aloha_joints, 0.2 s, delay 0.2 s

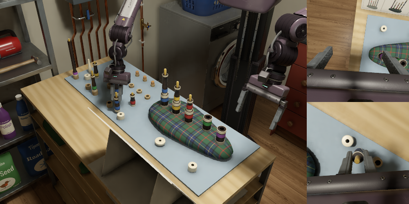R joints 73 38 -113 57 -37 5 93, 620 -310 96, 27 11 -96, 38 -92 0, 22. L joints 106 49 -125 88 -51 1 120, 611 301 290, 34 -5 -94, -15 -99 0, 110. Torso joints 929. Base. Camera 1389 499 903, -63 -49 -60, -61 79 0
[1.858, 0.863, -2.175, 1.533, -0.887, 0.019, 2.101, 1.00, 1.279, 0.660, -1.970, 0.987, -0.654, 0.095, 1.617, 0.20, 0.929, 0.000, 0.000, 0.000]

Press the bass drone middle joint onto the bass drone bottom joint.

[1.861, 0.864, -2.174, 1.535, -0.890, 0.020, 2.101, 1.00, 1.471, 0.802, -1.964, 1.338, -0.802, -0.011, 1.716, 0.01, 0.928, 0.000, 0.000, 0.000]
